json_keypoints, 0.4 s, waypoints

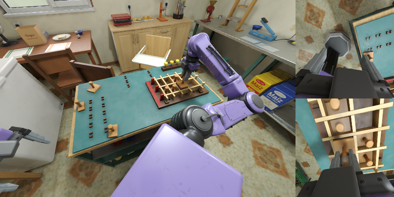R 213 -600 146, 1 0 -100, 85 -53 1, 22. L 370 110 250, 0 0 -100, 48 -88 0, 94. Base. Head -52 52. Camera 97 -60 560, 38 -49 -78, -79 -61 0
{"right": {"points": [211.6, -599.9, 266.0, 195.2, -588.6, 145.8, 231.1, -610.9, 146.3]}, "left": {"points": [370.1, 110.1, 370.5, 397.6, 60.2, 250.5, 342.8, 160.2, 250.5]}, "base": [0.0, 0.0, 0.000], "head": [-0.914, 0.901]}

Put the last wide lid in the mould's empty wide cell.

{"right": {"points": [200.6, -603.6, 258.5, 199.8, -596.3, 138.3, 217.4, -607.0, 139.3]}, "left": {"points": [369.9, 110.3, 370.5, 397.3, 60.4, 250.5, 342.6, 160.4, 250.5]}}
